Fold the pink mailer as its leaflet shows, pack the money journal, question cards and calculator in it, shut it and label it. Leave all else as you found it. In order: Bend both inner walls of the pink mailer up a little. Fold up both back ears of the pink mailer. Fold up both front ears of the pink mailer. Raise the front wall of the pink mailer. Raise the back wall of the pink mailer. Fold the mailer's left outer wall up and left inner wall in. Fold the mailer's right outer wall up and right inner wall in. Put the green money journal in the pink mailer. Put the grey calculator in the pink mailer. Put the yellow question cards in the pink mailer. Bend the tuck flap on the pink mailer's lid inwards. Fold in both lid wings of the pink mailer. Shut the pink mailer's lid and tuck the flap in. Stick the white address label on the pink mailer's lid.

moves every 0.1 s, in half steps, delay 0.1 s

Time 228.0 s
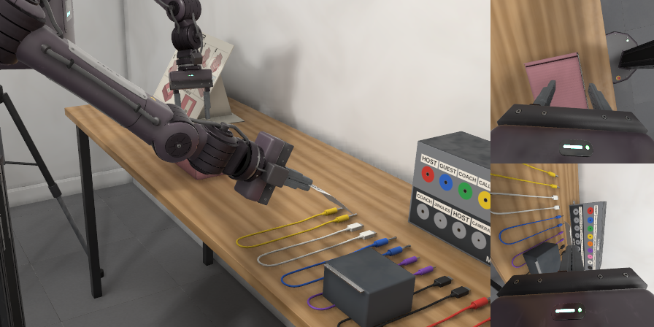C522 R529611507577547544540412523000e420531451 L470626651509595469403501477064e411524706

R482494622 L496492632486488497500
R482496622e554514521 L495492627486490497500
R479494621e561516528 L496494603492494498500
R481494620e565520535 L497494573497496499500
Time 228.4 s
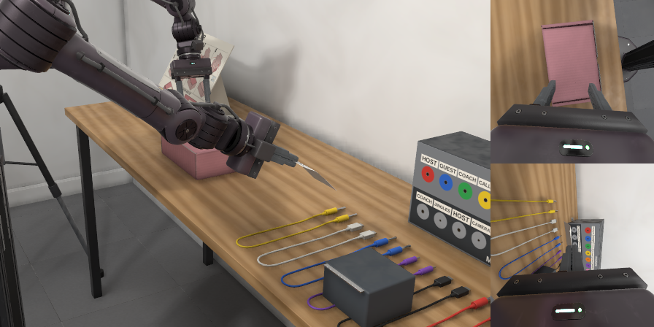C522 R526610534577547544541412523000e429534454 L469625679513591460405500469064e394527710

R480496619e568526543 L496496537
R480494619e569530550 L497498509500500500500
R480494619e570530559
R480496619e569534569
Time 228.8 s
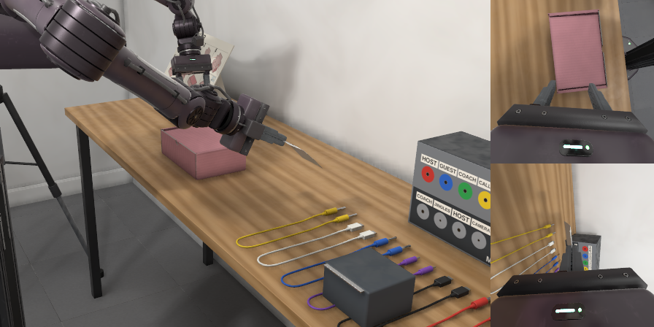C522 R523609557577547544541412523000e444540463 L469625686514590459405500468064e392526710

R480496619e567532575
R478496620e562532583
R480492619e555532591
R480494619500498500500e546534595
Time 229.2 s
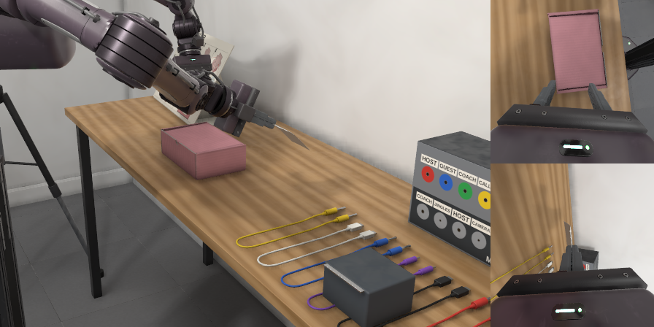C522 R519608584577547544541412523000e458547479 L469625686514590460405500469064e392527710

R479494617e538534600
R478494612500500500500e528534600
R483494592e518528585
R487498565 L498498497
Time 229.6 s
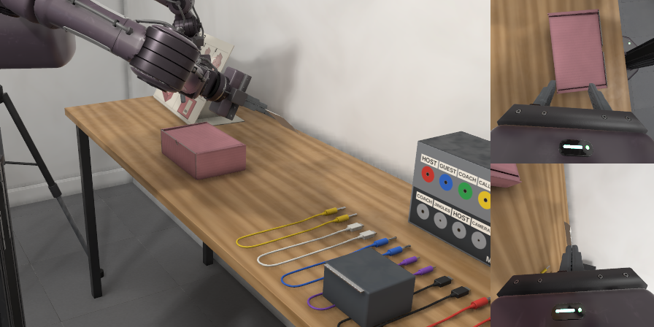C522 R514607613577547544540412524000e467554500 L469625686514590460405500469064e392526710

R493496532
hold
hold
hold
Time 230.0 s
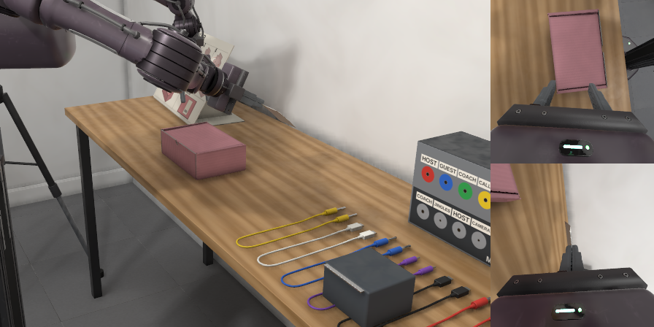C522 R514607620577547544540412524000e468556508 L469625686514590460405500469064e392526710

hold
hold
R498500497 L498500497
R499500496
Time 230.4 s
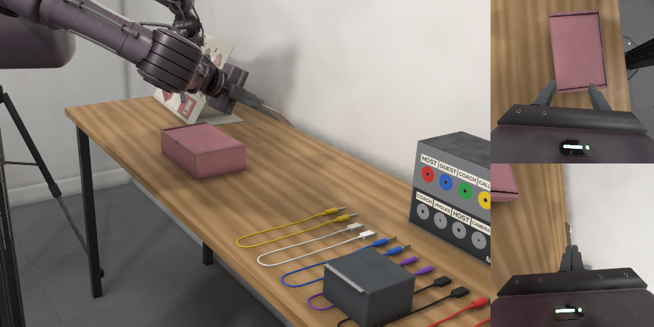C522 R514607620577547544540412524000e468556508 L469625686514590460405500469064e392526710

L499498496
R499498496
hold
hold
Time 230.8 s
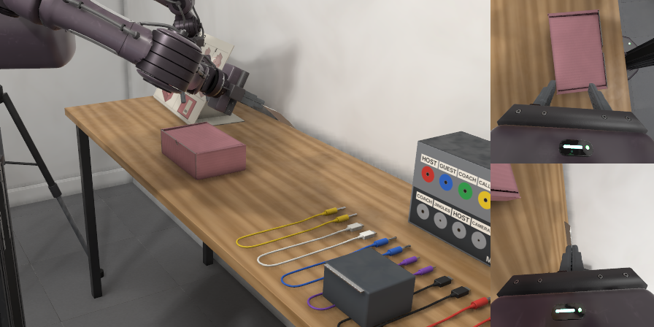C522 R514607619577547544540412524000e468556508 L469625686514590460405500469064e392526710

B497502500
B489510499
B478520499
B468528499
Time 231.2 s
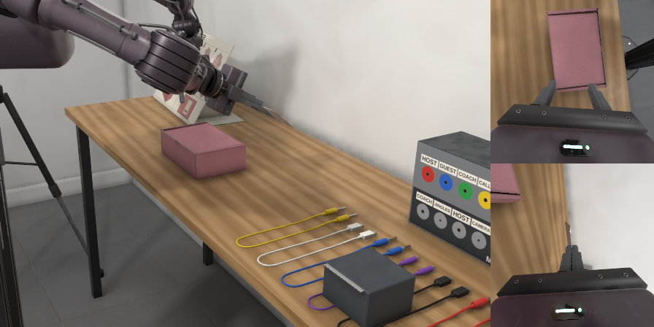C522 R512608620576547544541412523000e466556509 L467625687513591460405500469064e390526711

B460534499
B457537498
B458537498
B464533498
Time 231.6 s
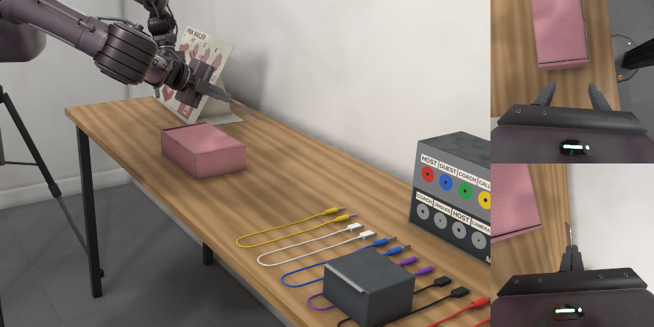C522 R490607634577547544540412524000e448556521 L446625700514590459405501469064e372527723

B472525499
B482516499
hold
hold
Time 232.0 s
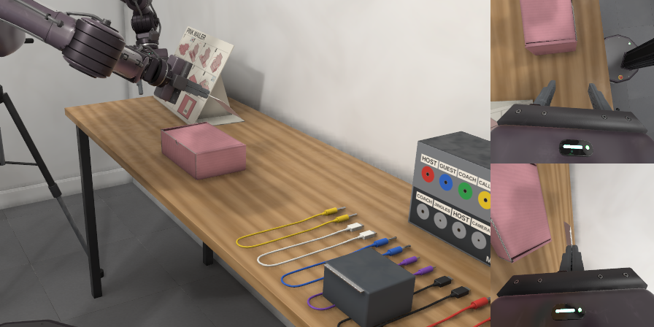C522 R479607642577547543541412524000e433556530 L435625709513590459405500469064e360526732

hold
hold
hold
hold
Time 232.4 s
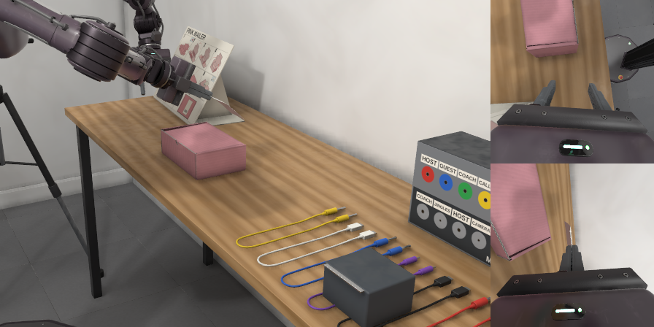C522 R481608640577547543541412523000e433556530 L437625707513591460405500470064e360526732

hold
hold
hold
hold
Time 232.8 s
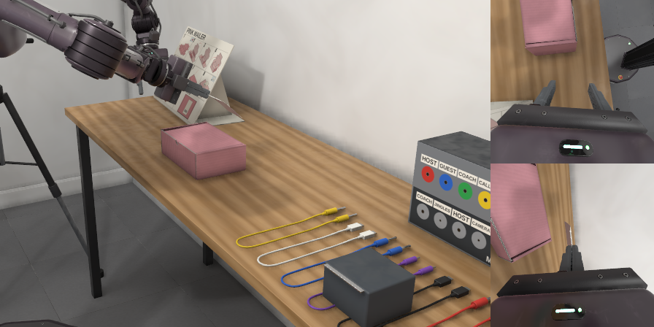C522 R480607641577547543541412524000e433556530 L436625708513590459405500469064e359526733

R491536536
R482570576
R478572584
R482556566
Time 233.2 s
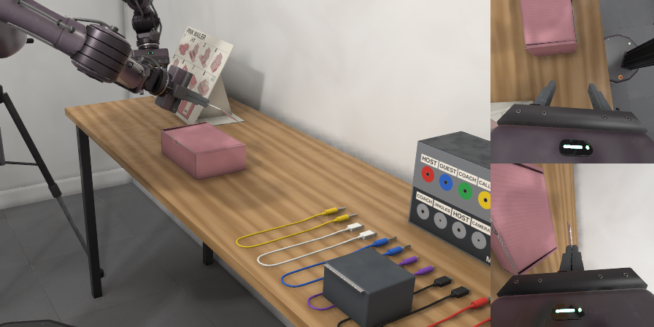C522 R478617651577547543541412524000e433560540 L436625708513590460405500469064e359526733

R488532532
R495508506503498501500
hold
hold
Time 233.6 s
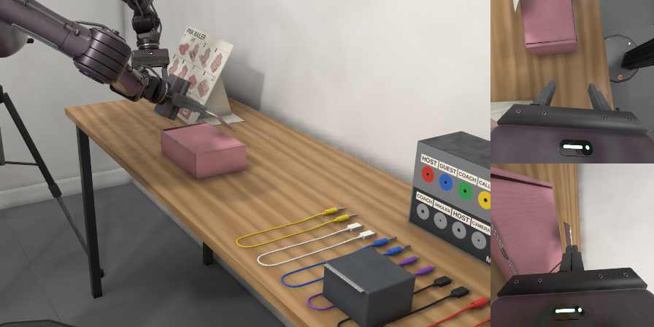C522 R477623658577547544541412523000e431563550 L436625708513590459405500469064e359526733

R493504497
R489510495
R480518489497500499500
R476524483
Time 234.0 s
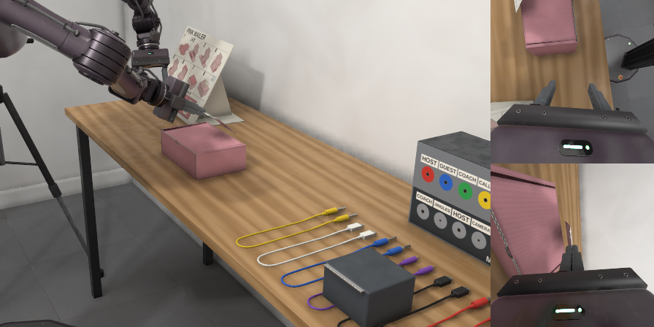C522 R475625657577547544541412523000e431564550 L436625708513590459405500469064e359526733

R473528482
R476530483
R479532488
R483534490
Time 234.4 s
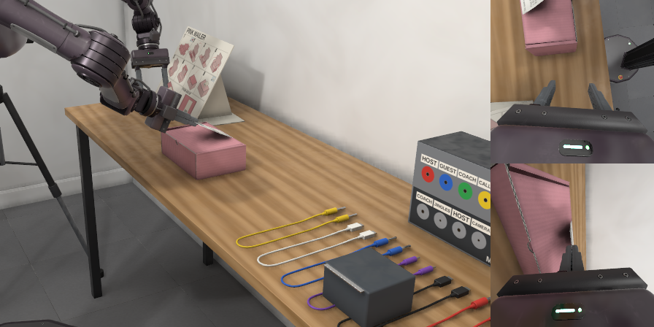C522 R470631654577547544541412524000e431565549 L436625708513590459405500469064e359526733

R487534492
R490532492
R494524495
R497516495500500500513
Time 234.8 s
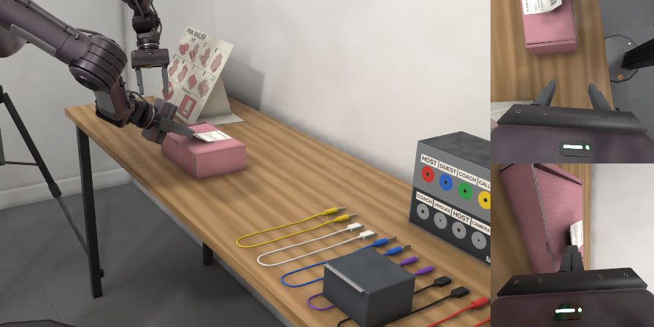C522 R468638653577547544541412524000e429567551 L436625708513590459405500469064e359526733

R498506497
R499498498e502496503
R499494498
hold
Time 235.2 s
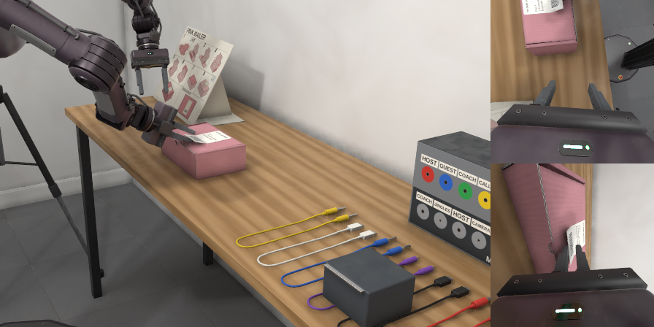C522 R468640653577547544540412524013e429568552 L436625708513590459405500469064e359527733

hold
hold
hold
R478496486
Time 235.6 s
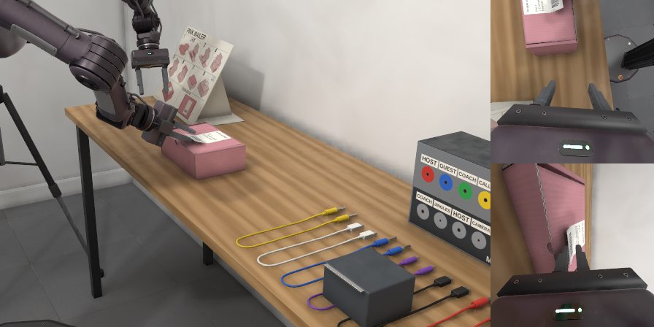C522 R468640653577547544541412524013e429567552 L436625708513590459405500469064e359527733

R460492474
R465480478
R487472492501500502500
R510486508493500515500
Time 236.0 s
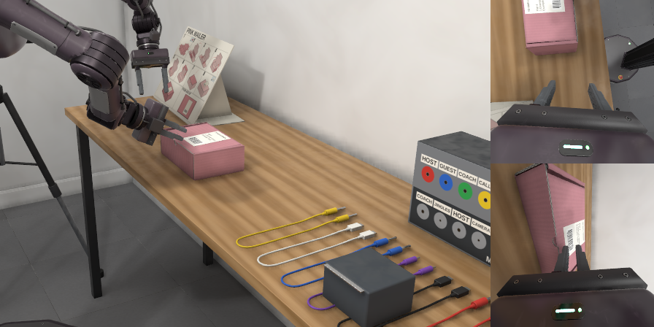C522 R462637649576547544541412524013e430566550 L436625708513590459405500469064e359527733

R530504518484500526500
R537516518481500532500
R533518516481500532500
R517520507488500521500
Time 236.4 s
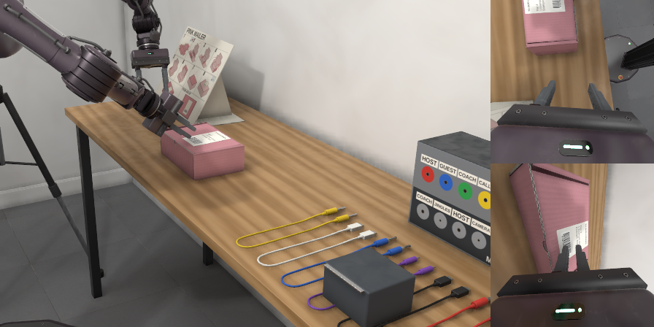C522 R469638653566566537557425533013e426572547 L436625708513590459405500469064e359527733

R506522501
R499516498
R499508498
R502498499
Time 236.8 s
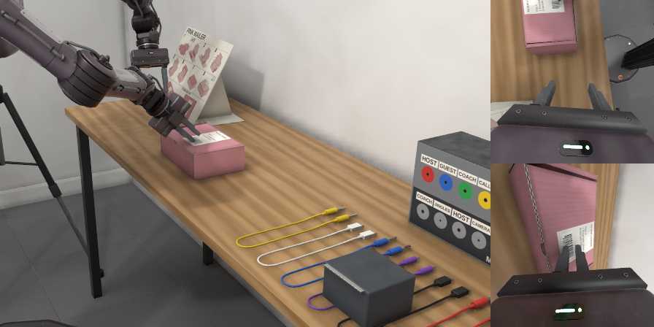C522 R470641654562571535561429535012e424575550 L436625708513590460405500469064e359526733

R507486503
R530484516
R549488529
R536502521
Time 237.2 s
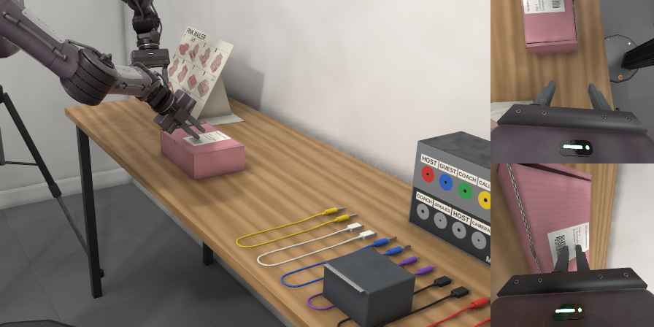C522 R474640656561571535561430535013e424574552 L436625708513590459405500469064e360527733

R512516506
R501514497
hold
R499498498
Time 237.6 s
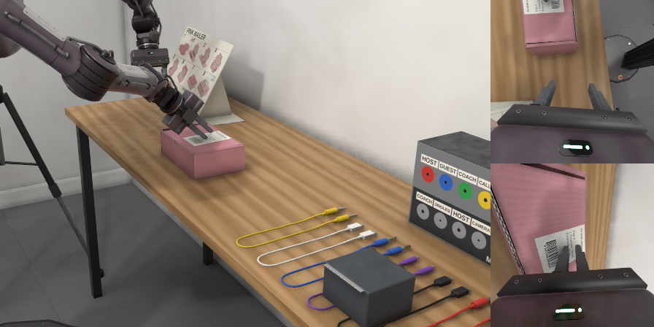C522 R479641659562570535561429535012e424573557 L436625708513590459405500469064e359526733

R506486501
R527482515
R548488527
R536504521
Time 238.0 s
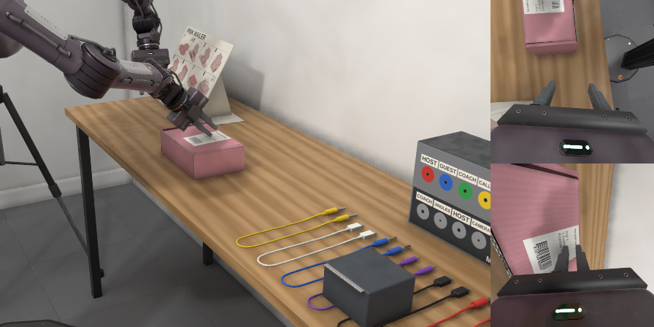C522 R484639662561571535561429535013e424573559 L436625708513590459405500469064e359527733

R512516506
R499514498
R497508495
hold
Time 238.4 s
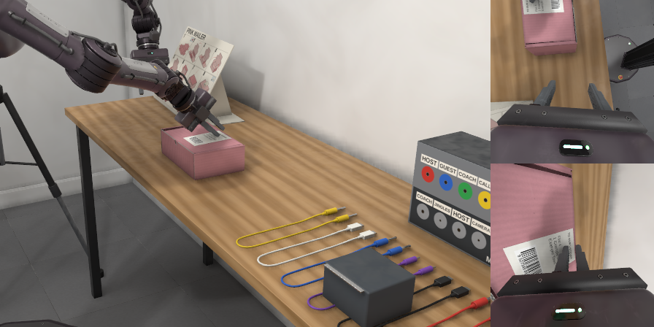C522 R487640664562570535561429535012e423571565 L436625708513590459405500469064e359526733

hold
R498488494
R495466493498498501540e512488489
R486440483500500500540
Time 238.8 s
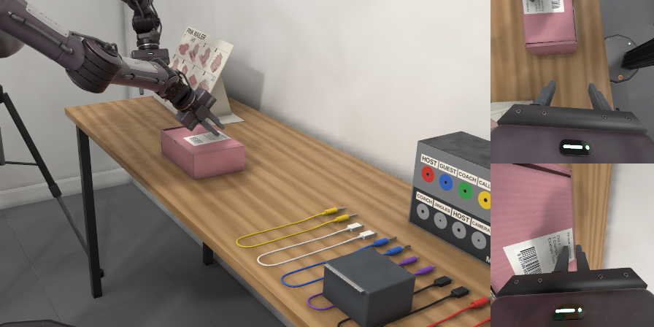C522 R487639664561571535561429536013e424571564 L436625708513590459405500469064e359527733

R472426471500500500540
R458432454500500500540
R447446444500500500540
R453462450500500500535
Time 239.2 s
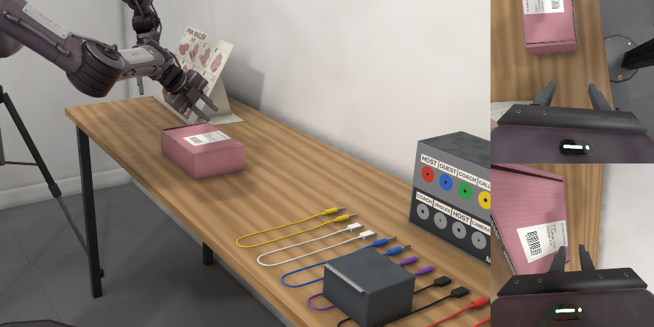C522 R482626659561571535561429536025e427570553 L436625708513590459405500469064e359526733

R466474465
R482486481
hold
hold
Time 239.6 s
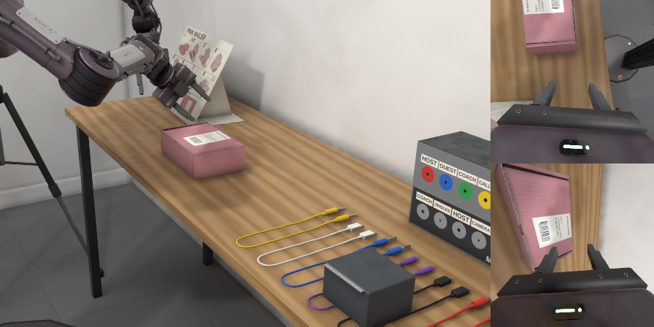C522 R474620651561571535561429536060e426572544 L436625708513590459405500469064e359526733

hold
hold
hold
hold
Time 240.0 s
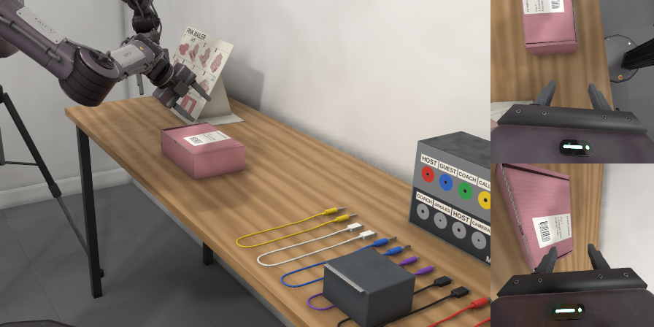C522 R474620651561571535561430536060e425572544 L436625708513590459405500469064e359526733

hold
hold
hold
hold
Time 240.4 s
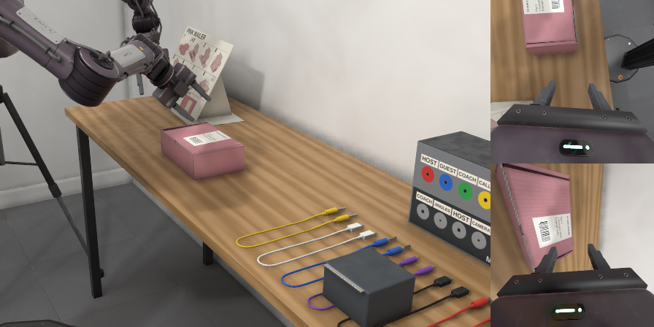C522 R474620651561571535561430536060e425572544 L436625708513590459405500469064e359526733

done
